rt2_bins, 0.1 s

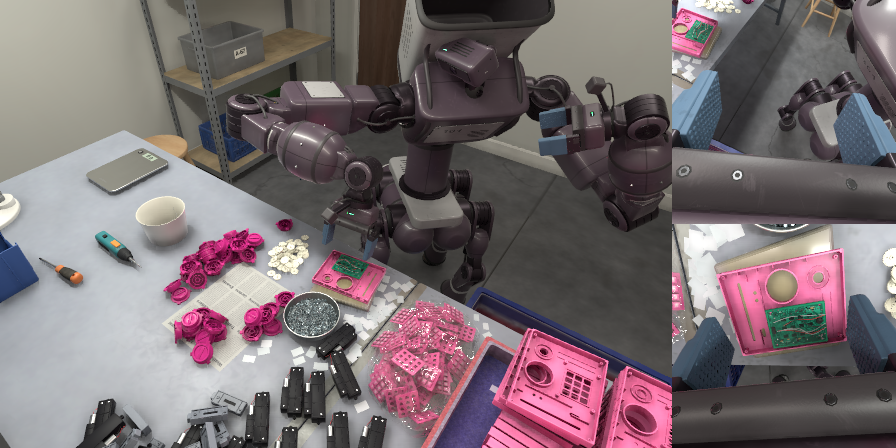R 615 -392 130, 28 -23 -93, -58 -81 3, 94. L 567 41 359, -45 -82 -37, -89 45 9, 94. Camera 1319 -506 806, -75 9 -65, 13 99 -1

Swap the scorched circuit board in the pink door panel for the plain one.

0 130 127 134 128 128 128 1 128 128 128 128 128 128 0
